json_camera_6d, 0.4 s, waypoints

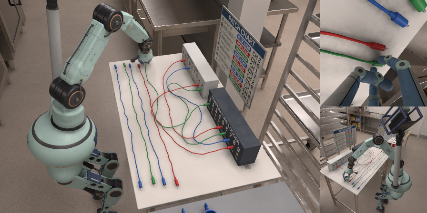R -93 -270 1785, -5 37 93, -11 -92 37, 29, tips 0 28 103, 17 9 147, -17 10 146. Base. Camera 1037, 0 -73 -68
{"arm": {"position": [-0.093, -0.270, 1.785], "rotation": [-0.993, 0.080, -0.086, -0.106, -0.924, 0.367], "gripper": 0.029, "thumb": [0.000, 0.028, 0.103], "index": [0.017, 0.009, 0.147], "middle": [-0.017, 0.010, 0.146]}, "base": [0.000, 0.000, 0.000]}

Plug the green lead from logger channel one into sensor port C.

{"arm": {"position": [-0.093, -0.268, 1.788], "rotation": [-0.993, 0.080, -0.086, -0.106, -0.924, 0.367], "gripper": 0.028, "thumb": [0.000, 0.028, 0.102], "index": [0.017, 0.009, 0.147], "middle": [-0.017, 0.009, 0.147]}, "base": [0.000, 0.000, 0.000]}
